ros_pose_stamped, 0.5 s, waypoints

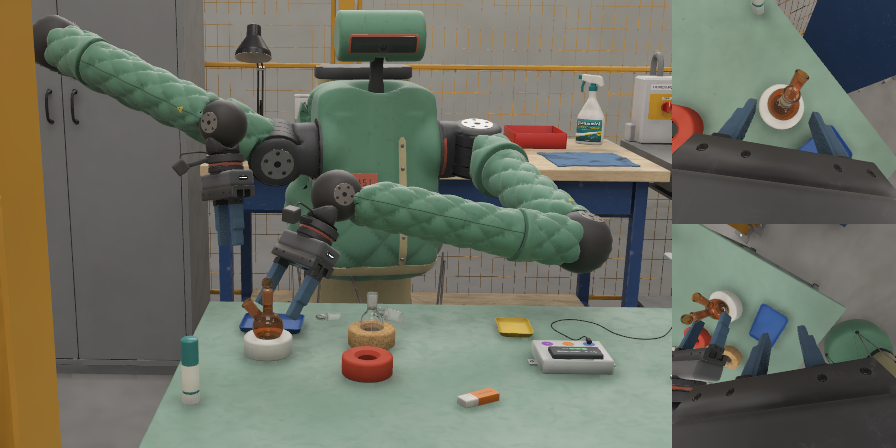R 588 -367 148, 24 4 -97, -84 -49 -23, 38. L 761 -295 78, 30 -51 -81, -85 -52 1, 74. Camera 2147 -403 549, -96 14 -23, 14 99 1
right_pose: {position: {x: 0.5878, y: -0.3672, z: 0.1476}, orientation: {x: -0.859, y: 0.497, z: -0.097, w: 0.079}}
right_gripper: {position: 0.0377}
left_pose: {position: {x: 0.7607, y: -0.2950, z: 0.0784}, orientation: {x: 0.830, y: -0.464, z: 0.269, w: 0.154}}
left_gripper: {position: 0.0740}

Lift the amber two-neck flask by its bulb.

right_pose: {position: {x: 0.5881, y: -0.3672, z: 0.1475}, orientation: {x: -0.859, y: 0.497, z: -0.097, w: 0.079}}
left_pose: {position: {x: 0.7713, y: -0.3121, z: 0.0520}, orientation: {x: 0.830, y: -0.464, z: 0.270, w: 0.155}}
